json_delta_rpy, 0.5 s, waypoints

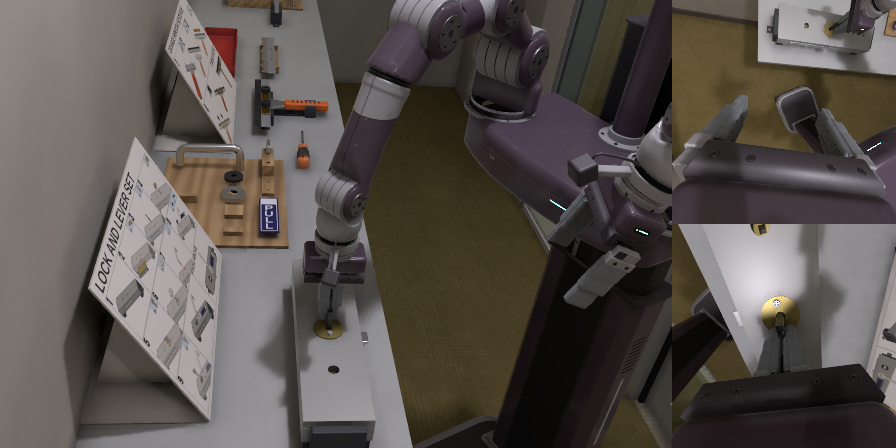R 472 -70 98, 2 0 -100, 90 -43 1, 8. L 345 255 381, 22 -28 -94, -52 -84 13, 94. Base. Camera 971 681 879, -46 -69 -56, -86 50 8

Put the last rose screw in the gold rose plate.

{"right": {"position": {"x": 1.1, "y": 0.6, "z": -2.1}, "rotation": {"roll": 0.0, "pitch": 0.1, "yaw": 0.0}, "grip": 0.00}, "left": {"position": {"x": -0.2, "y": 0.0, "z": 0.0}, "rotation": {"roll": 0.1, "pitch": 0.0, "yaw": 0.0}}}
